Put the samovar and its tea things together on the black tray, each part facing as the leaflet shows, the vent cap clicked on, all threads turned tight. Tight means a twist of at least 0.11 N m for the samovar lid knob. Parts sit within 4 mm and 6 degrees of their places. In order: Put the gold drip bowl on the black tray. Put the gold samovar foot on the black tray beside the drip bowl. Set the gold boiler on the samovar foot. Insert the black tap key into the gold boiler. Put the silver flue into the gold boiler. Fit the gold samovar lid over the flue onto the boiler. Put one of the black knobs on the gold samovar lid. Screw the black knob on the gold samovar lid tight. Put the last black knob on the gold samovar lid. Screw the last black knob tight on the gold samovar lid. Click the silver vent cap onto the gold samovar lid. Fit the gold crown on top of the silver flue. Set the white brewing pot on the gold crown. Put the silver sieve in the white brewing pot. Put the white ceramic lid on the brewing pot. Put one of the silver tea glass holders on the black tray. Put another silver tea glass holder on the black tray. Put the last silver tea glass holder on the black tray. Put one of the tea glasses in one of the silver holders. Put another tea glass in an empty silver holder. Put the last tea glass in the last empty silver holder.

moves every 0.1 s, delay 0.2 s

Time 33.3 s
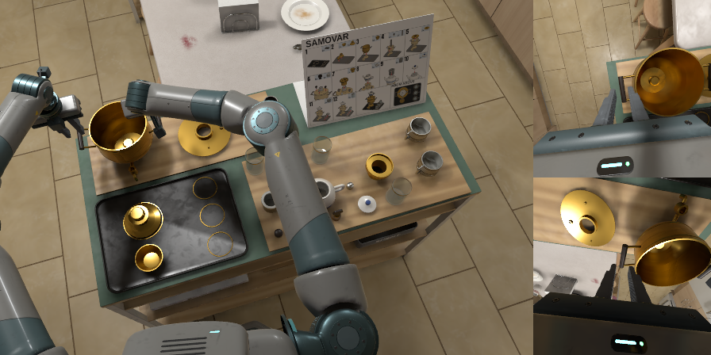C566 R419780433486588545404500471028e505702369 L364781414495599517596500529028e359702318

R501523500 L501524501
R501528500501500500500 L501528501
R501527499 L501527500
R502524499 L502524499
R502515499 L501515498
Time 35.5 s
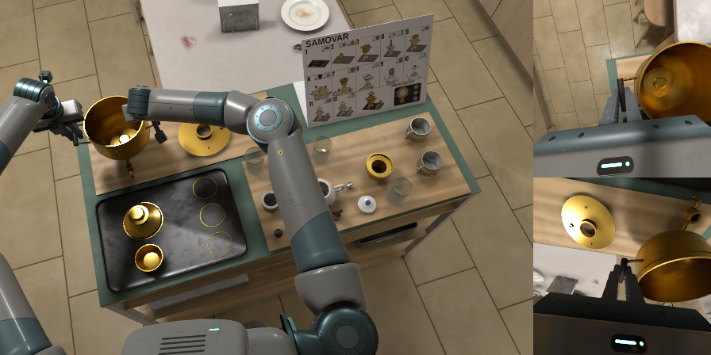C566 R421780429487588546404500471014e508700369 L365781411494598516596500529014e355701315

R515483443 L517483443
R515486442 L517486443
R516488442 L517488442
R516489442 L517489442
R516491442 L517490441
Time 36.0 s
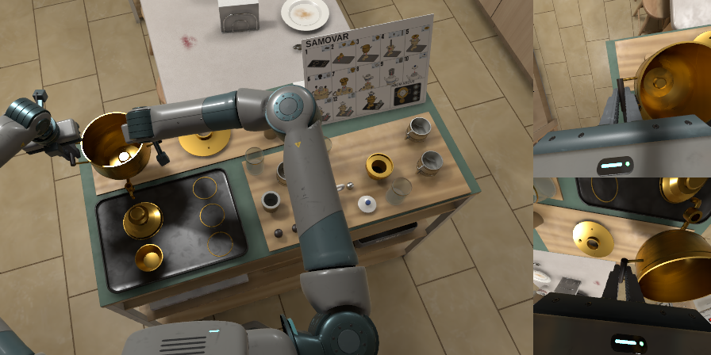C566 R426772408486588546404501471014e517691370 L370773390494598517596500530014e341692300

R516492441 L517491441e481493470
R516494441 L517494441e482494470
R515497443500499500500 L517496443500500500500e484495472
R513503452 L515503451
R510508463 L512508462
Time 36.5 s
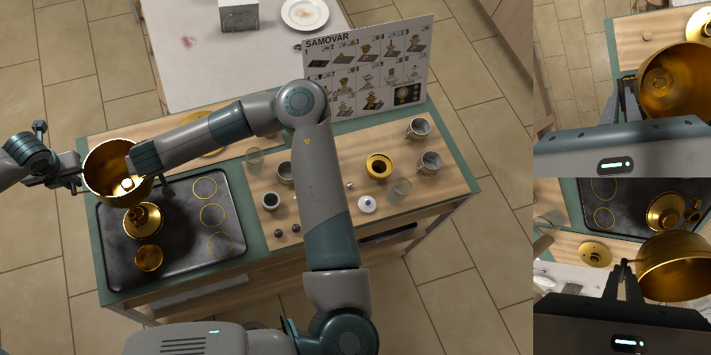C566 R432769383486588546404500470014e521685370 L376770364494598517595500530014e330688284

R507508477499499500500 L508508477499500499500
hold
hold
hold
hold
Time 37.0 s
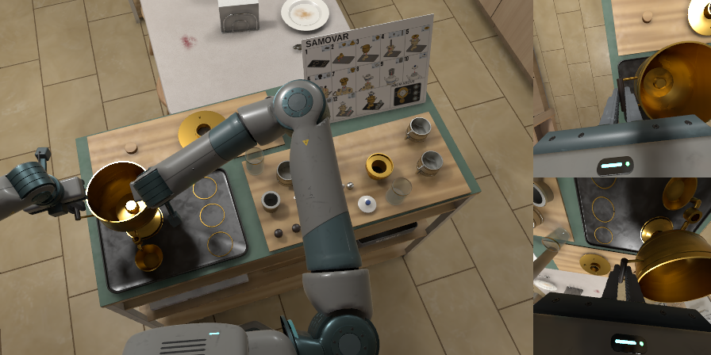C566 R435772372486588545405501470014e520686370 L380773353494598517595500530014e327689280

R501497497
hold
R501500498 L502500499
R501504499 L502504500
R501508499 L502508500
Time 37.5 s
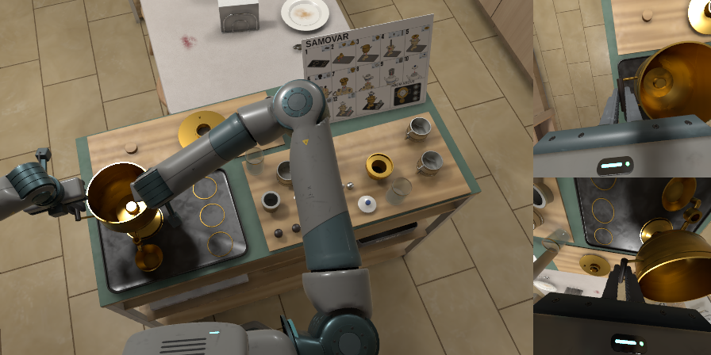C566 R435772372486588545405501470014e520686370 L380773353495598517595500530014e327689280

R501510498 L501510500
R501511498 L501510499
R501511498 L502510499
R501510498 L502509499
R501509498 L502509499
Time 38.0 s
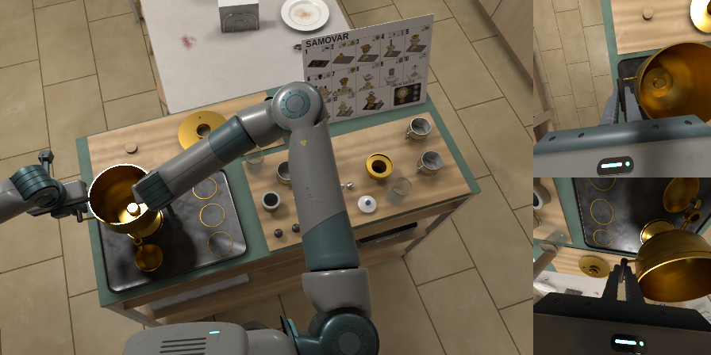C566 R435777372486588545405500470014e519689370 L379778353495598517595500530014e327692280

R501507498 L502506499
hold
hold
hold
R501500498500500500512 L502500499500500500512
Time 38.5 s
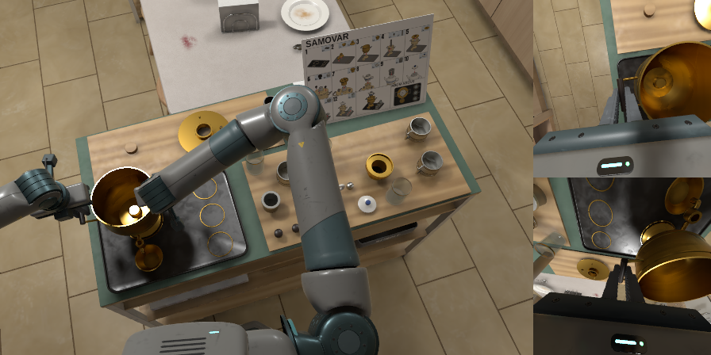C566 R435780372486588545405500470014e519692370 L379781353495598517595500530014e327694281

hold
hold
hold
R502494500 L501494499
R502483500 L501484499
